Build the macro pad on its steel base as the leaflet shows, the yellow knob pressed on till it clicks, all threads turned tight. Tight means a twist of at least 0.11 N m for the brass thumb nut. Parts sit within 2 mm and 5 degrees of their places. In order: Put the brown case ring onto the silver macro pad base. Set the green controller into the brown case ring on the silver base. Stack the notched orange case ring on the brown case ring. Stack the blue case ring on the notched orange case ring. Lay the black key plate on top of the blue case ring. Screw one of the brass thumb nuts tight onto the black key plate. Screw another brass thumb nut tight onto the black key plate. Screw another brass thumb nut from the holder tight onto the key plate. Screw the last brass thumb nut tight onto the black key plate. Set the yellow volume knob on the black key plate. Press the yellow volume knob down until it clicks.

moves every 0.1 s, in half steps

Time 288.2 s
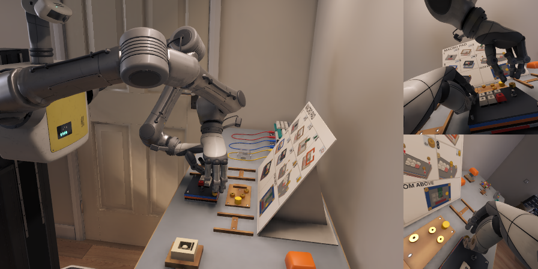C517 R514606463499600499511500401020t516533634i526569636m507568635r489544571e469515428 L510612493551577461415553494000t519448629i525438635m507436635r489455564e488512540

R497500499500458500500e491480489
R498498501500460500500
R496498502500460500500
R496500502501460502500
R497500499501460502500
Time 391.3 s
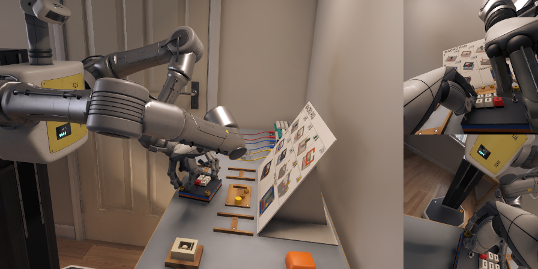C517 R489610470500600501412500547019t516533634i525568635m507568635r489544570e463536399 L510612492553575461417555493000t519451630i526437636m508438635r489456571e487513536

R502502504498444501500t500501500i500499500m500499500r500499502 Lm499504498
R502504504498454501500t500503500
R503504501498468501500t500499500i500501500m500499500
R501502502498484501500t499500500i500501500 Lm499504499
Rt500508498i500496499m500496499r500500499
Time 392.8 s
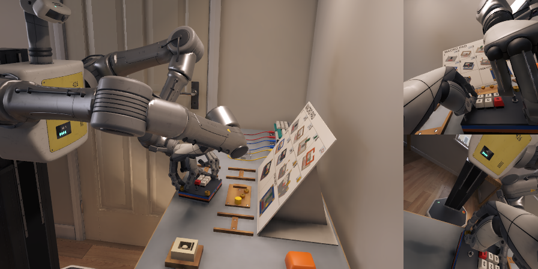C517 R490610471500600499413500550004t517541633i526564635m506557632r489544562e464536401 L510612492553575461417555493000t519451630i526437636m506438635r489456571e487513536

R498502501501538502500t502525489
R498500501501538502500t502525489m500497499r500502499
R498502501502538499500t502525489i496485494
R498502501502538499500t502525489
R499500503500538500500t502525489 Lm500504498
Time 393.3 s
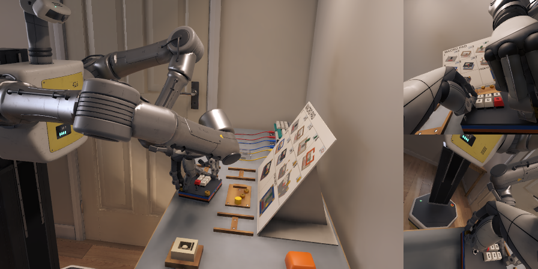C517 R490610470500600500434500575004t517541633i526564635m506558633r489547561e459536393 L510612492553575461417555493000t519451630i526437636m506438635r489456571e487513536

R499502503500540500500t502525489
R499502503500540500500t502525489
R499502503501538502500t502525489 Lm501505499
R499502503501538502500t501525489
R499500503502534499500t501525489
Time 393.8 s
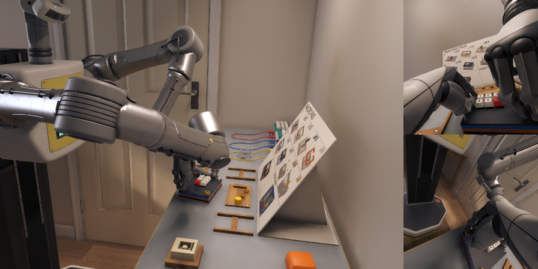C517 R490610470499600500461500592004t517541633i526564635m506558633r489547561e454534386 L510612492553575461417555493000t519451630i526437636m507438635r489456571e487513536

Rt501525489
R502500504500508500500t501525489
Rt501525489
Rt501525489
R501500502500500500500t501525489i497484494 Lm499505498
Rt501525489
Rt501525489
Rt501524489
R501500502500500500500t501524489
Rt501524489
Rt501526489i495482493m500492497 Lm499504499
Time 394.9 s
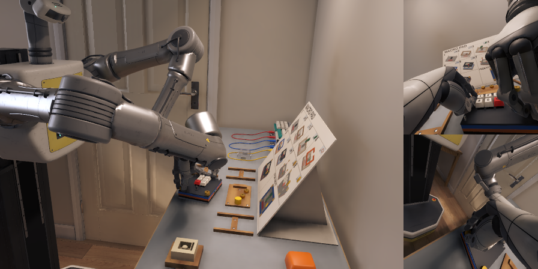C517 R489610470499600500466500594003t517542633i527564635m506559633r489547561e453533384 L510612492553575461417555493000t519451630i526437636m507438635r489456571e487513536

Rt501526489
Rt501522491i496484494m500494498
Rt500510497i498493498m500498499
Rt500500499i500501500m500501500
Lm500504499
Rt500500499m500501499
Rt500500499i500501500m500501500
Rt500499500i500502500m500503500
Rt499495500i500505499m500506500r500499502
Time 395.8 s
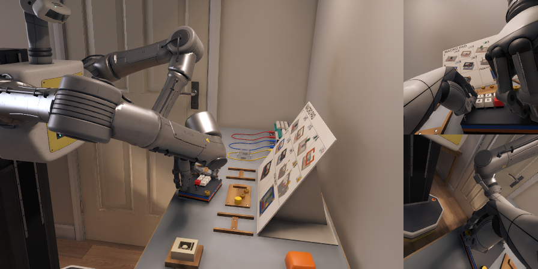C517 R489610470500600500466500594010t517539633i528567636m506562633r489546561e453533384 L510612492553575461417555493000t519451630i526437636m506438635r489456571e487513536

Rt499494501i499505499m501509501r500499505
Rt499495501i498502500m501508502r500497507 Lm501504500
Rm501503501r500498507
R502486504500502500500m500500501r500499505
R502468504i500499500r500500503
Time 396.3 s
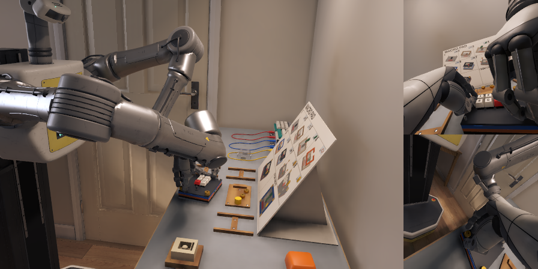C517 R489609470500600500467500594021t516533634i526570635m507570635r489544570e453533384 L510612492553575461417555493000t519451630i526437636m507438636r489456571e487513536

R498464494500492500500
R494474485500480500500r500500501
R492486475500470500500 Lm499504499
R490492470500464500500
R489494468500460500500
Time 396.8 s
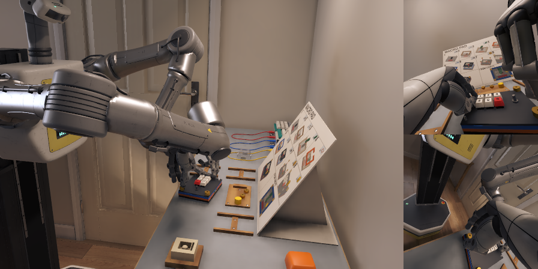C517 R487603464500600501447500585021t516533634i526569635m507569635r489544571e451531383 L510612492553575461417555493000t519451630i526437636m507438636r489456571e487513536

R489494468498460501500
R489494468499460503500
R489494468498460501500
R489494468498460501500
R490492470498462501500 Lm499504498
